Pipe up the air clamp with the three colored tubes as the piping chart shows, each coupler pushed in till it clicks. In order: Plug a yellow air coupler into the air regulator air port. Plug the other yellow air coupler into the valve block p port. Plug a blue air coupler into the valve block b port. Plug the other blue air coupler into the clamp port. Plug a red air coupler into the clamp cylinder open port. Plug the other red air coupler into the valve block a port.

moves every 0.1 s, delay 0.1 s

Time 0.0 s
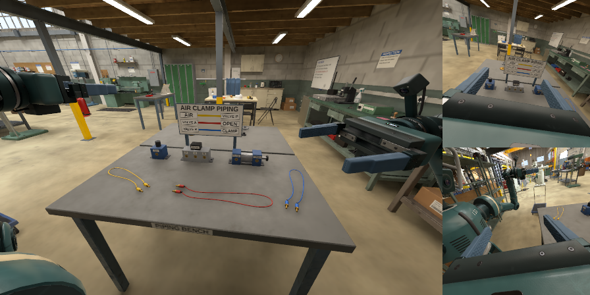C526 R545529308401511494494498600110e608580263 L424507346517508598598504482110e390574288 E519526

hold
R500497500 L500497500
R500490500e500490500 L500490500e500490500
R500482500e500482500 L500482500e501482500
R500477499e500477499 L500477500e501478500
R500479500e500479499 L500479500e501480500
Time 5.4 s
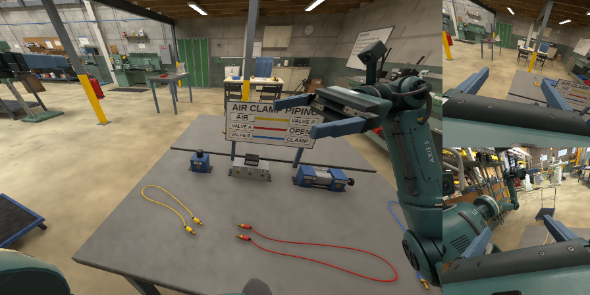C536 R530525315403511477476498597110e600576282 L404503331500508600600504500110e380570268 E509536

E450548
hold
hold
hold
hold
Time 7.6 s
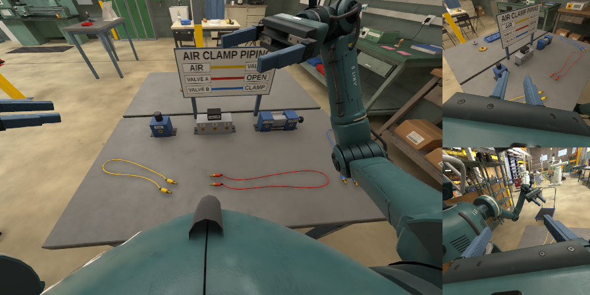C548 R510521321411511456456498590110e586572304 L412551320559543568565525428033e390590244 E496548

L521545506491525508500e489487500
L520545506491525509500e489485506
L519544505492524509500e489483510
L519545505492525508500e492485516
L519544505492524508500e495485522
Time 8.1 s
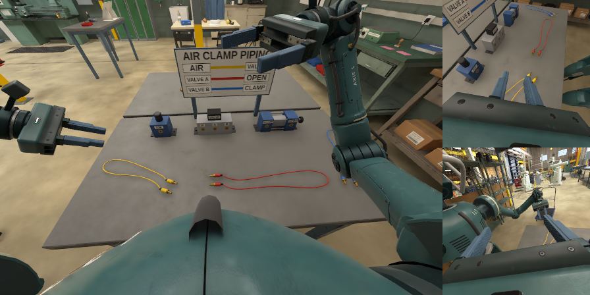C548 R510521321411511456456498590110e586572304 L422572323573559533528519406033e386585246 E496548

L520546505493524508500e500487527
L521549504493524508500e503488529
L524553502493521508500e509496527
L525554499494517507500e515507522
L524547496496511504500
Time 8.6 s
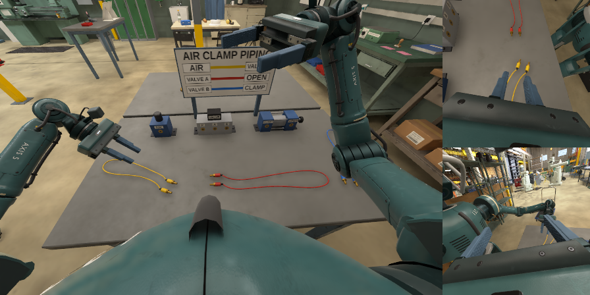C548 R510521321411511456456498590110e586572304 L434599325568572489479505402033e386579259 E496548

L520535496499506502500
L514523496500502501500
L509515497
L505508499
hold
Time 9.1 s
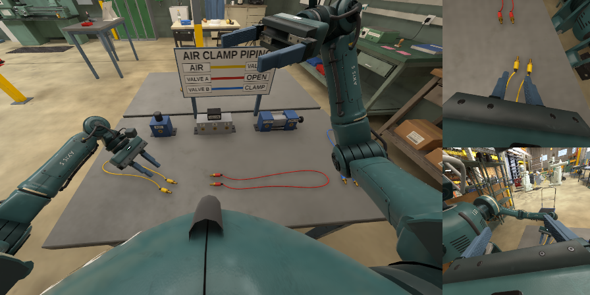C548 R510520321411511456456498590110e586571304 L443616323564574479468500405033e392584262 E496548

L501501500
hold
hold
hold
L508505497
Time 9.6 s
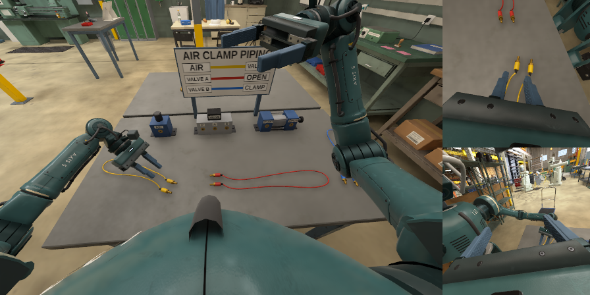C548 R510520321411511456456498590110e586571304 L444617323563574479468500405033e392584262 E496548

L517511493
L523516491
L521517492
L517517494
L511513497
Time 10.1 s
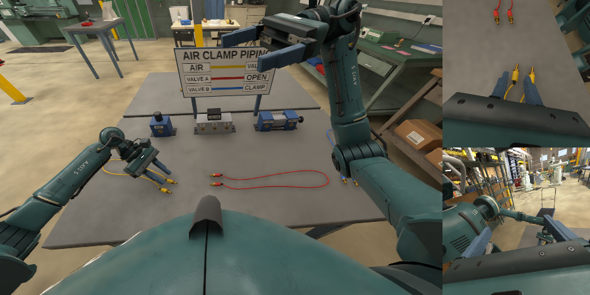C548 R510520321411511456456498590110e586571304 L451623320563574479468500405033e394588261 E496548

L506508498
L502504499
hold
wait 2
L499500500500500500467
hold
